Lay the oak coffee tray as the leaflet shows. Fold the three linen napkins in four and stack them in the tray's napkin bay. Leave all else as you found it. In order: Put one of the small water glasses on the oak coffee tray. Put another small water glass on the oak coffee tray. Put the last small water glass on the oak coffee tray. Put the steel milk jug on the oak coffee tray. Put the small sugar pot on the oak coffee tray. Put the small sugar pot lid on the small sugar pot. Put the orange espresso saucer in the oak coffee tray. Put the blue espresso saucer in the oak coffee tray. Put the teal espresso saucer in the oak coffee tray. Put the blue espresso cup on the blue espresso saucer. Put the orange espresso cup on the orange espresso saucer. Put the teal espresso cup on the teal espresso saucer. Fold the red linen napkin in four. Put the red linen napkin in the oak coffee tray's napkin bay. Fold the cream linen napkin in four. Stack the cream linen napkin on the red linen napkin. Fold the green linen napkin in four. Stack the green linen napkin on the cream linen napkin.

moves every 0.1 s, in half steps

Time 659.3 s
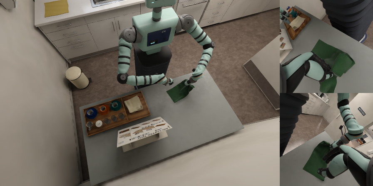C567 R559760379500600500595500532025t513520604i518557605m503558605e465703366 L615782390545588514584453528000t513471605i518459605m507459606e645716451

R537568489
R539568489
R537568487
R537568487
R537566487498500498500
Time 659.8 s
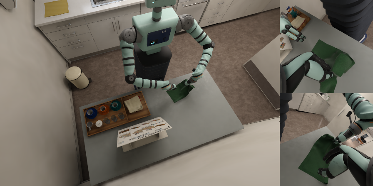C567 R570780375500600501595500532025t513520604i518557605m503558605e478715371 L615782390545588514584453528000t513471605i518459605m507459606e645716452

R539566487
R540566483
R540562481
R531554486
R520546492
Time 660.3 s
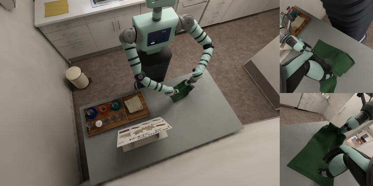C567 R580797371501600501595499532025t513520604i518557605m503558605e495723382 L615782390545588514584453528000t513471605i518459605m507459606e645716452

R509536496
R500526500
R498512500
hold
hold
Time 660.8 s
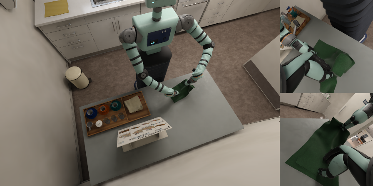C567 R581803370501600500595499532025t513520604i518557605m503558605e501725387 L615782390545588514584453528000t513471605i518459605m507459606e645716451

hold
hold
R496496501
R494496501
hold
hold
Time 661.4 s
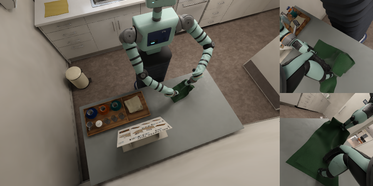C567 R581803370501600500595499532025t513520604i518557605m503558605e500725386 L615782390545588514584453528000t513471605i518459605m507459606e645716452

hold
R498500502
R498504502
R498506502
R498504502
R497500504
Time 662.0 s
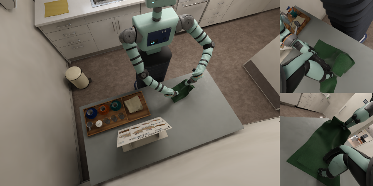C567 R581804370501600500595499532025t513520604i518557605m503558605e502726387 L615782390545588514584453528000t513471605i518459605m507459606e645716452

Rt500501500
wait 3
Rt501501500
hold
hold
R492500500t501502500 L498500502
R488500500 L496504499
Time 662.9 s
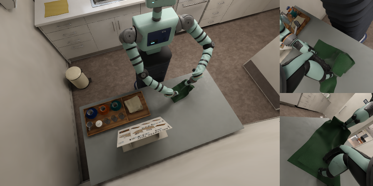C567 R580804370501600500595499532023t513522604i518558605m503558605e501726387 L615782390545588514584453528000t513471605i518459605m507459606e645716452

R482500499 L496508499
R476500497t501499501 L494510499
R472500495 L494512497
R471500494t500496501 L494514497
R471500494t500495501 L494514497
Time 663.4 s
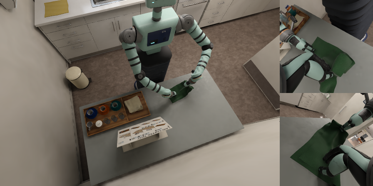C567 R575804368501600500595499532021t513525604i518558605m503558605e495727385 L614786389545588515584453528000t513471605i518459605m507459606e643718451

R471500494t500494501 L493514497
R472500495 L489512494
R476500497t500494500 L487508491
R476500497 L483504491
R476500497 L484504489
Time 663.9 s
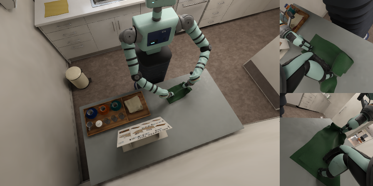C567 R569804367501600500595499532025t513521604i518557605m503558605e488727383 L611790386545588515584453528000t513471605i518459605m507459606e640721448

R476500497t500496501 L486506489
R476500497t500498501 L484506489
R476500497t500504500i500497500m500499500 L484506489
R476500497t501509498i500494499m500497499 L483506491
R476500497t501509498 L485506491
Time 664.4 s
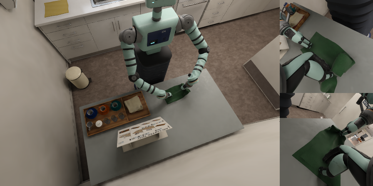C567 R563804366501600500595499532017t513526603i518554605m503556605e483728382 L607793383545588515584453528000t513471605i518459605m507459606e637723445

R476500497t500504499i500497499 L484504489
R478498498t500499500m500499500 L482504488
R478498498t500497501i500501500 L484506489
R478498498t500496501m500500501 L484506489
R478498498i500502501 L485506491
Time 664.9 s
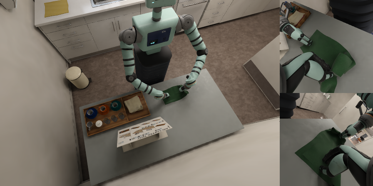C567 R557804365501600500595499532014t513527603i518553604m503555605e477728382 L603795380545588515584453528000t513471605i518459605m507459606e633724441

R480498498t500496501 L485508491
R482500499 L489512492
R486500499 L489512494
R487500502 L491510496
R489500502 L494506497
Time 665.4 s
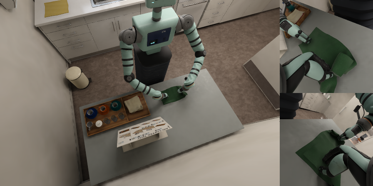C567 R554804364501600500595499532016t513526603i518554605m503555605e473728382 L601799378545588515584453528000t513471605i518459605m507459606e629726438

R492500500 L494502499
L496500499
hold
hold
hold
R498490502 L498494502500500502500
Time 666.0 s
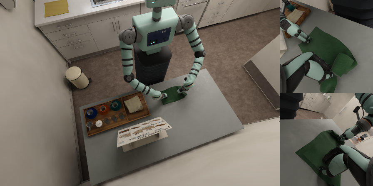C567 R553804364501600500595499532016t513526603i518554605m503555605e473728382 L600799377544588514584453528000t513471605i518459605m507459606e628726438

R496480501 L496492501499500504500
R490472500t500496501i500504500m500503500e485482483 L492488499499500508500
R482468499502500502500 L490484498496500511500
R469472494i500503500 L488482498495500513500
R457478492500500500500 L486482499495500513500
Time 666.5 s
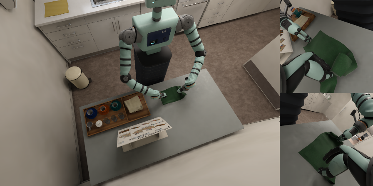C567 R548798363500600500595500532024t513522605i518558605m503558605e467724378 L598796376536593512588462529000t513471605i518459605m507459606e630726439

R449480488 L486482499495500513500
R447482488 L486482497495500513500
R449482488 L485480495495500515500
R451482491 L483480495495500515500
R456486494 L475480493495500513500
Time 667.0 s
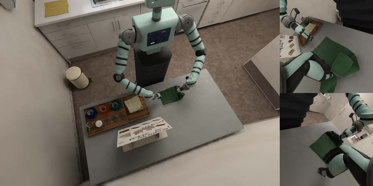C567 R534793359500600500595500532024t513521605i518558605m503558605e454720378 L593792375523597508592476530000t513471605i518459605m507459606e631726441

R464490495 L471478492495500513500
R472492497 L469476492495500513500
R480494500 L469478492495500513500
L469482492498500512500
L469486492498500510500
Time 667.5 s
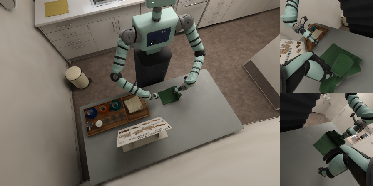C567 R528792359500600500595500532024t513521605i518558605m503558605e448718379 L584787372512599505594488531000t513471605i518459605m506459606e630727440

L467498492500500502500
L467510492501500494500
L465516489502500490500
L465518489502500490500
L469520492502500488500
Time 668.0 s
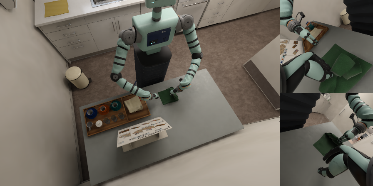C567 R529792359500600500595500532024t513521605i518558605m503558605e448718379 L575791368517598507593481531000t513471605i518459605m507459606e622728435

L471520492503500486500
R500496502 L472522495505500487500
L476522496505500487500
L480520496502500488500
L484516497502500490500
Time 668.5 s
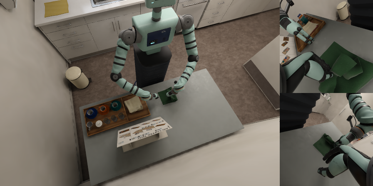C567 R528792359500600500595500532024t513521605i518558605m503558605e448718379 L569798367529595510590469530000t513471605i518459605m507459606e613729428

L488512498501500492500
L492508500501500494500
L496502501
hold
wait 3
R502498502 L502498502
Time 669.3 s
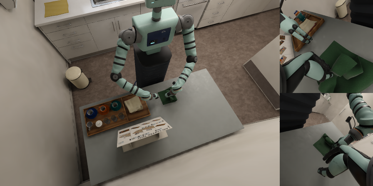C567 R528792359500600500595500532024t513521605i518558605m503558605e448718379 L567799366533594511589466529000t513471605i518459605m507459606e609729426

R504498503
hold
hold
hold
L498498502
L494498501
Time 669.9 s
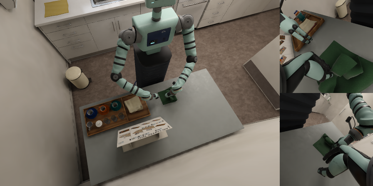C567 R529792359500600500595500532024t513521605i518558605m503558605e448719379 L567800366533594511589466529000t513471605i518459605m507459606e609729426

L488498498
L484500497
L484500497
L486498497
L488498498
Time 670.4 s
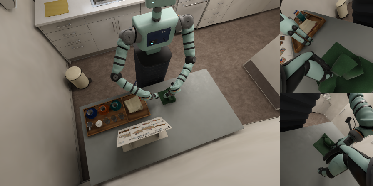C567 R529792359500600500595500532024t513521605i518558605m503558605e448719379 L563800365533594511589466529000t513471605i518459605m507459606e606729424

L492498500498498500500
hold
hold
hold
Lt502475489i498516492m498508495
L500496502500502502500t501487495i499503498m497498499
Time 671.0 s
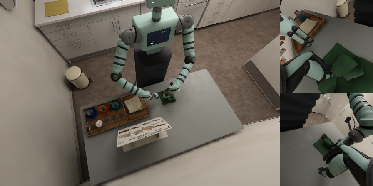C567 R529792359500600500595500532024t513521605i518558605m503558605e448719379 L562800365533594511589466530000t513471605i518459605m507459606e605729424

Lt500503499i501489500m497488499
L500494502499500504500t499508499i501484500m497482501
L500494500499500508500t499511500i500483499m498485499
L500494500496500509500i500490500m499492500
L498490502495500513500t500504500
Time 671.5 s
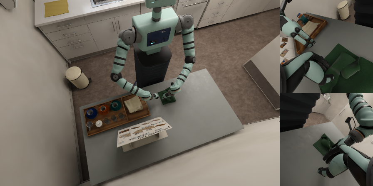C567 R529792359500600500595500532024t513521605i518558605m503558605e448719379 L561800364528596509591471530024t512478604i518442605m503442605e606729425

L496486501494500519500t500501501i500500501
L496482501492500521500m500501500
L500476502492500521500i500501500
L505468505494500523500t500499500
L511464506494500521500
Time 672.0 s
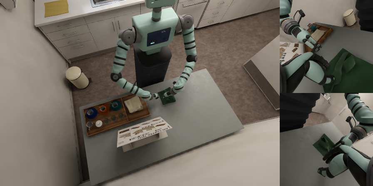C567 R529792359500600500595500532024t513521605i518558605m503558605e448719379 L560794364509600503595491531025t512479605i518442605m503442605e612731430

L515466507495500515500
L519470508496500511500
L517480509
L513488507
L507492503
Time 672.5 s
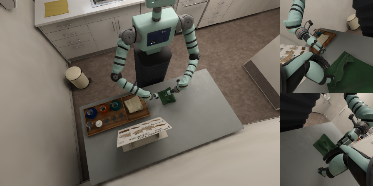C567 R529792359500600500595500532024t513521605i518558605m503558605e448719379 L564788365500600500595500531024t513479605i518442605m503443605e618731434

hold
hold
R505496507t500497500i500502500m500502500 L500498502500500502500t500503500i500497500m500497500
R512496512500500502500t500492500i500508500m500508500 L500500500t500509500i500492500m500492500
R521496518499500504500t500486500i500513500m500513500 L501504496499500504500t500514500i500487500m500486500
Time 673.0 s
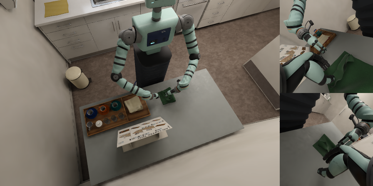C567 R530792360500600500595500532028t513519605i518560605m503560605e449719378 L565788365499600500595501531029t512481605i518440605m503440605e618731435

R528494524497500506500t500483500i500517500m500517500 L501504494497500506500t500517500i500483500m500483500
R531494528497500506500t500483500i500516500m500516500 L501506492497500506500t500516500i500484500m500484500
R533492529499500504500i500511500m500511500 L501506492497500507500
R535492529499500504500 L501506492497498507500
R535494529497500506500 L500508492497498506500
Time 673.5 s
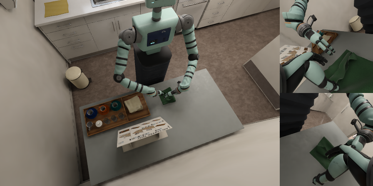C567 R539791366495600499595505532069t513499605i518580605m503580605e455719376 L565791362493600498595508532068t512501605i518420605m503420605e616732434

R535496529497500507500 L500506492497500506500
R537498529499500508500 L501506494497500507500
R538502526499500508500 L501508494497500507500
R536506523497500507500 L500508492497500506500
R537510521497500507500 L500506492499500506500
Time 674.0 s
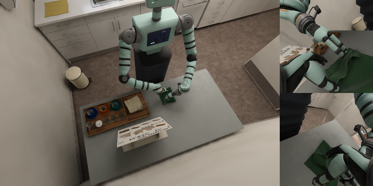C567 R549792373487599496594513531070t513498605i518580605m503580605e466720375 L565793359486599495594515531069t512502605i518420605m503420605e612733433

R537512519497500507500 L501506492497500507500
R533508519497500507500 L500504492497500506500
R526506515497500507500 L499504496499500504500
R518504512497500506500 L500502498497498504500
R513502509 L498500498
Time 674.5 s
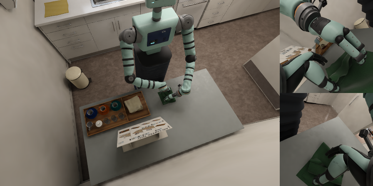C567 R557795377480598494593521531070t513498605i518580605m503580605e476722376 L565796357481598494593520531069t512502605i518420605m503420605e609734432

R507500505 L498498500
L498496502500500500500
L500496502
hold
L500498502
hold
R499498504 L500498502
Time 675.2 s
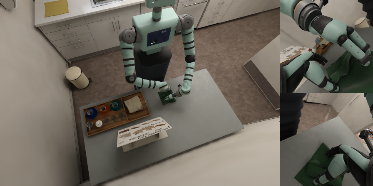C567 R558796377480598494593521531070t513498605i518580605m503580605e478722377 L565796357481598493593521531069t512502605i518420605m503420605e609734432

R499502504 L500502502
R500506502 L498506502
R498510500500500502500 L498510502
R498514502 L498512502500502500500
R498514502 L498514502
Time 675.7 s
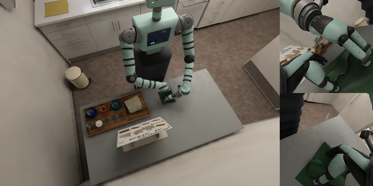C567 R557799378479598494593521531070t513498605i518580605m503580605e479723378 L564799357480598494593521531069t512502605i518420605m503420605e607734431

R492510500 L494512501
R486504499 L488506500
R482500499 L484500497
R480498498 L480498496
R478498496 L480498498
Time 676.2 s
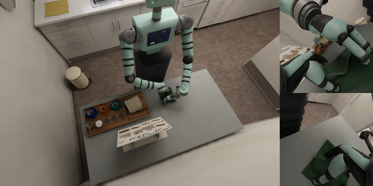C567 R553801377480598493593521531070t513498605i518580605m503580605e476724378 L561801356480598494593521531069t512502605i518420605m503420605e603733428

R478498496 L480496498
R480498498 L480496496
R480498498 L480496496
R480496498 L480496498
R480496498 L480496498
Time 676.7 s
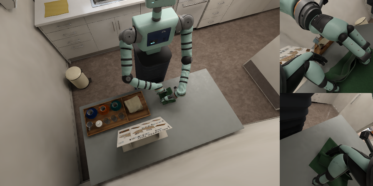C567 R548800375480598493593521531070t513498605i518580605m503580605e470723377 L555801354480598494593521531069t512502605i518420605m503420605e600733427

R480498498 L480496498
R480498500 L480496498
R480496500 L480496498
R480496500 L480498498
R482498501 L482498499
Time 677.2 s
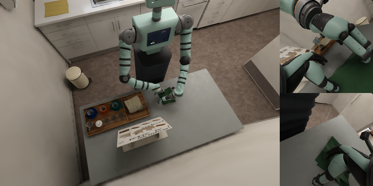C567 R542800375480598493593521531070t513498605i518580605m503580605e465722377 L549801353480598494593521531069t512502605i518420605m503420605e596732425

R485498501 L484496499
R487498502 L488496498
R492498500 L492496500
R496496501 L496496501
hold
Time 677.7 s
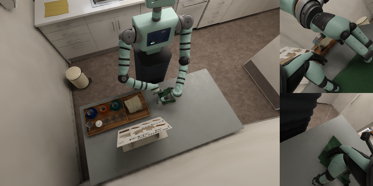C567 R539800375480598493593521531070t513498605i518580605m503580605e462722377 L547801352480598494593521531069t512502605i518420605m503420605e593731423

hold
R500498502 L499496504
hold
hold
hold
R497498504 L500498498
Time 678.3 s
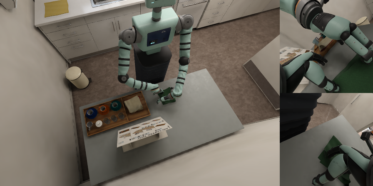C567 R539801375480598493593521531070t513498605i518580605m503580605e462722377 L547801353480598494593521531069t512502605i518420605m503420605e593731424

R495498507 L499498494
R490498508 L498496489
R486498508 L498494487
R486496508500500498500 L498496487
R489496506 L498496489
